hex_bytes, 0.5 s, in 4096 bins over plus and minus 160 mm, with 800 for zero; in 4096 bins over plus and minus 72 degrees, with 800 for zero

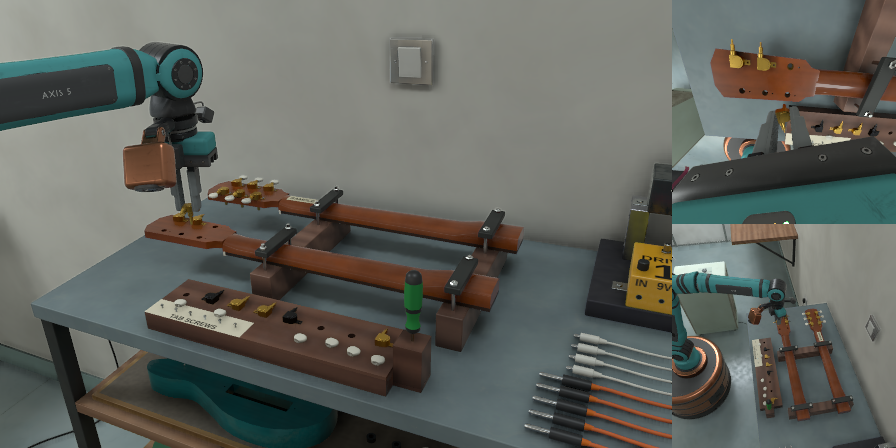R -272 402 971, -1 100 0, 99 1 -14, 18. Base. Camera 555, -2 42 91, 100 4 0

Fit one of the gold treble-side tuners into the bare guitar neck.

8C26B98FB7F77FC997FFF800800800
